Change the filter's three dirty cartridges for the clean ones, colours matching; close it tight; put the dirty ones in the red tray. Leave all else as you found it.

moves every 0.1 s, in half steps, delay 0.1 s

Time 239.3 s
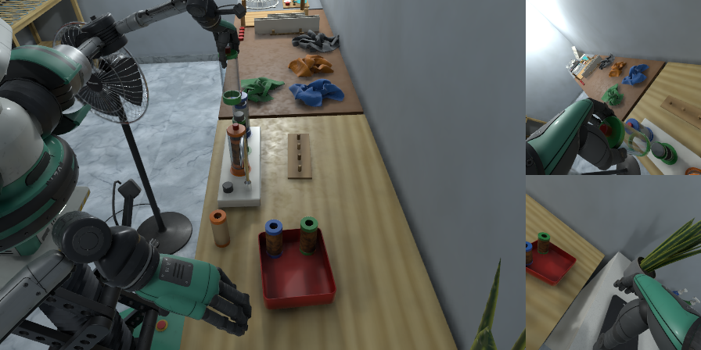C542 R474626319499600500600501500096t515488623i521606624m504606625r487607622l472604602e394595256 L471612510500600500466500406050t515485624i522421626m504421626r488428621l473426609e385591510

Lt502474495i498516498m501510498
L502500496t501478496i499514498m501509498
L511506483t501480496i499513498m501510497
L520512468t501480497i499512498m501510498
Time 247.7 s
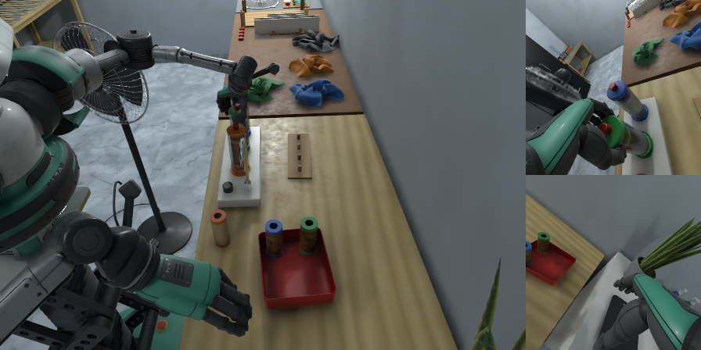C542 R474626319499600500600501500096t515488623i521606624m504606625r487607622l472604602e394596256 L475655501500600500548500412050t515484624i521419625m504419625r487423621l473421609e407600503

Lt506452481i499529493m500516496
L500498500500526500500t506451480i499532492m500520495r500502500l500503500
L499498502500568500500t505456484i499530493m501518496r500505500l500505500
L499498502499600502500t504462488i499525495m501516497
L499498502499612502500t504469492i499521497m501513498
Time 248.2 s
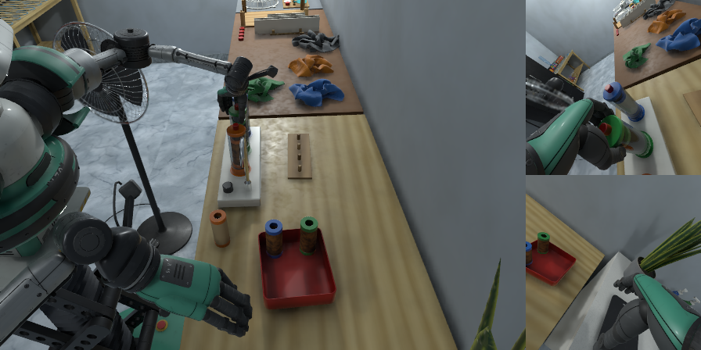C542 R474626319499600500600501500096t515488623i521606624m504606625r487607622l472604602e394596256 L475655501500600500518500402049t515484624i522419625m504420625r487426621l473424609e398598507

L499500502498616499500t503477495i499516498m501510498
L499500502498616499500t501484497i499512498m501508498
L500500500498614499500t500487498i500510499m501506499
L501500498498614499500t499489499i500508499
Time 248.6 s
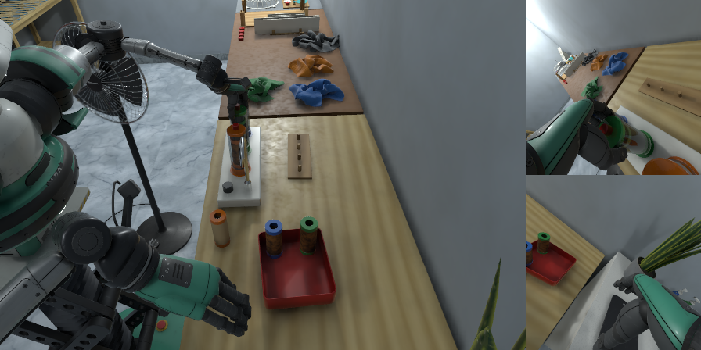C542 R473626319499600500600501500096t515488623i521606624m504606625r487607622l472604602e394596256 L475655502499600500448500415050t516486624i521420626m504421626r487428621l473426609e383594510

L501500498498608499500t500482498i500511499m500507499
L498500499498596499500t501472494i499516497m500509498e459492498
L498500499497586501500t503460488i499523496m500513497
L500500500497582501500t503460488m501513497
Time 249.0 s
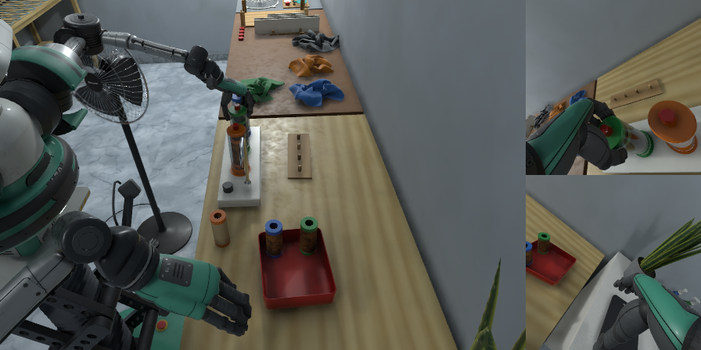C542 R474626319499600500600501500096t515488623i521606624m504606625r487607622l472604602e394596256 L475655502499600501402499482050t516486624i521420625m503421625r487428621l473426609e369590510

L500500500498582499500t502462489
L503500499498582499500t502465490i500522496
L503500499497588501500t501469493i500519497m501511498
L503500499497596501500t501474495i499516498m501509498
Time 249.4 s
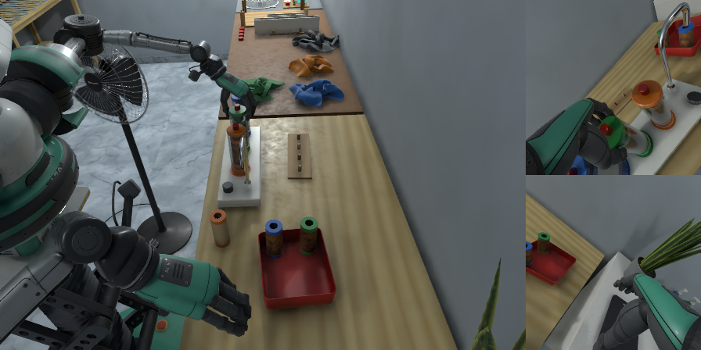C542 R473626319499600500600501500096t515488623i521606624m504606625r487607622l472604602e394596256 L475655502500600501408499540050t516485624i522420626m504421625r487428621l473426609e373592510

L503498499498604499500t500479496i499513498m500508498
L501498498500610500500t500483497i499511499m500507499
L501498498499614502500t499484498i499510499
L503498499499614502500t499480497i499513499e616516472
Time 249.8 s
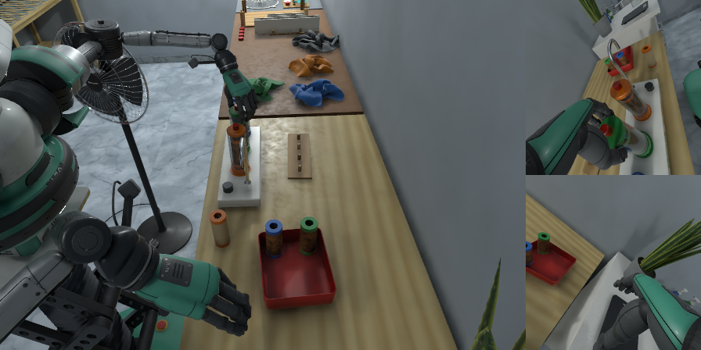C542 R473626319499600500600501500096t515488623i521606624m504606625r487607622l472604602e394596256 L475655502500600500452500588051t516486624i521420626m504421625r487428621l473426609e386595510

L503498499499616502500t500471494i499517497m501510498
L503496499502616501500t500468493i500518497
L501496498501586503500t500485498i500509499m500505499
L501496498501542503500t500501500i499500500m499500500
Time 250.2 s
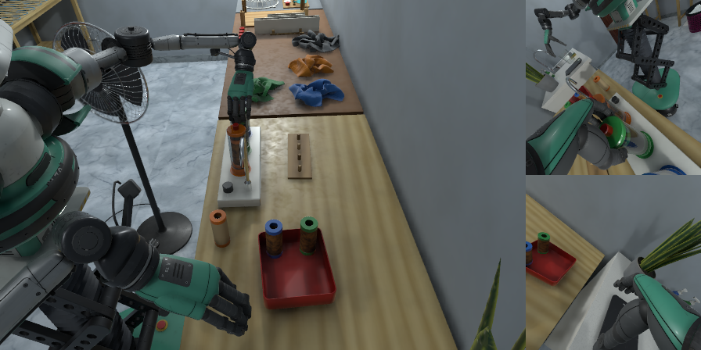C542 R474626319499600500600501500096t515488623i521606624m504606625r487607622l472604602e394596256 L475655502501600500533500594050t516486625i521420626m504421626r487428621l473426609e408598503

Lt500502500i499499500m500499500r500499500l500499500
L500496500502504501500t499502500i500499500m500498500r500498500l500498500
Lt499502500i500498500m500498500r500497500l500497500
Lt499503500i500497500m500497500r500496500l500496500
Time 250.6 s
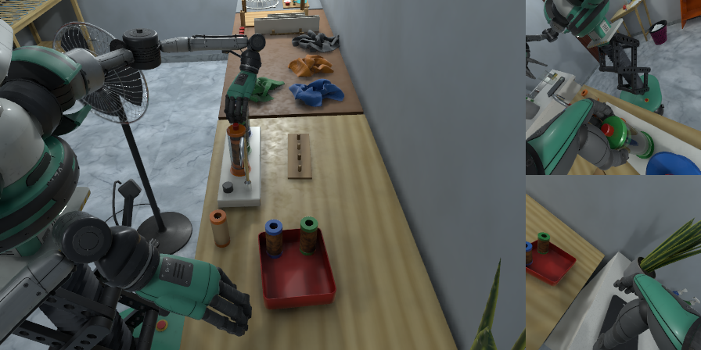C542 R473626319499600500600501500096t515488623i521606624m504606625r487607622l472604602e394596256 L475655501500600500551500586055t517489625i521418626m504419626r487427621l473424609e413598500

Lt499508500i500492500m500492500r500486500l500487500
Lt499506500i500494500r500486500
L498500499500492500500i500497499m500495499l501493500
L498500499500454500500
